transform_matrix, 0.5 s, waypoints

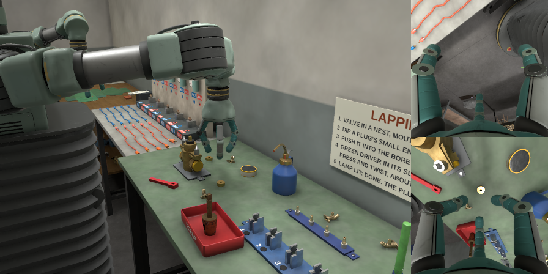R 528 -141 113, 0 0 -100, 58 -81 0, 49, tips 0 -33 146, 28 16 147, -28 16 146. L 248 409 222, 0 0 -100, 0 -100 0, 142, tips 0 82 147, 71 -41 147, -71 -41 147. Base. Camera 104 -958 468, 40 86 -32, 90 -43 -3
right matrix: 0.812 0.584 0.000 0.528 0.584 -0.812 0.002 -0.141 0.001 -0.002 -1.000 0.113; gripper: 0.049; thumb: 0.000 -0.033 0.146; index: 0.028 0.016 0.147; middle: -0.028 0.016 0.146
left matrix: 1.000 0.000 -0.002 0.248 0.000 -1.000 -0.002 0.409 -0.002 0.002 -1.000 0.222; gripper: 0.142; thumb: 0.000 0.082 0.147; index: 0.071 -0.041 0.147; middle: -0.071 -0.041 0.147
base: 0.000 0.000 0.000

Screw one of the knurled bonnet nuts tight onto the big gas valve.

right matrix: 0.932 0.361 -0.003 0.530 0.361 -0.932 0.000 -0.149 -0.002 -0.001 -1.000 0.049; thumb: 0.000 -0.032 0.147; index: 0.028 0.017 0.147
left matrix: 1.000 0.000 -0.003 0.248 0.000 -1.000 -0.001 0.409 -0.003 0.001 -1.000 0.221
